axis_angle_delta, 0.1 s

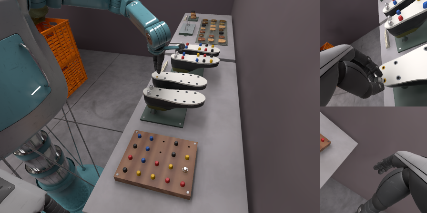R 407 -196 240, 0 0 -100, 100 0 0, 96, tips 15 -12 123, 21 106 124, 4 106 125. L 372 440 158, 0 0 -100, 51 -86 0, 9, tips 15 -33 124, 25 -58 126, 7 -57 125. Base. Camera 627 -218 586, -26 68 -68, 94 34 -1

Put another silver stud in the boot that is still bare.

right position: 0.0 0.0 0.0
left position: -1.1 1.3 -1.5; rotation: 0.02 0.02 1.00 11.7; gripper: 0.0; thumb: 0.2 -1.3 -0.4; index: -0.3 0.9 -0.3; middle: -0.1 0.4 -0.2
